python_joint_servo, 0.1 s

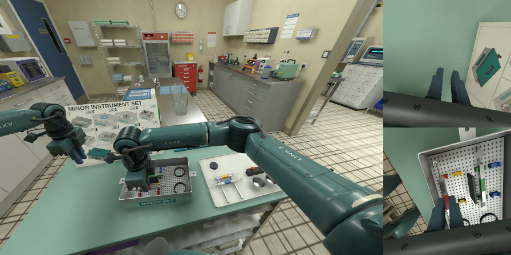R joints 83 1 -90 87 -97 89 2, 402 82 94, 1 0 -100, 99 -11 1, 9. L joints 103 44 -115 71 -76 78 107, 561 337 124, 1 0 -100, 99 -11 1, 16. Torso joints 430. Base. Camera 116 -19 517, 81 -18 -56, -22 -98 0
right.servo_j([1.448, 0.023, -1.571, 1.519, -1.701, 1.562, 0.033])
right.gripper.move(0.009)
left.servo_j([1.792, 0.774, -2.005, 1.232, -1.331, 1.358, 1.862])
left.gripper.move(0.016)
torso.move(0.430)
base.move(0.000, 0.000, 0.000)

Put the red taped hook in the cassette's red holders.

right.servo_j([1.440, 0.026, -1.576, 1.522, -1.709, 1.553, 0.036])
right.gripper.move(0.000)
left.servo_j([1.792, 0.775, -2.005, 1.233, -1.331, 1.358, 1.862])
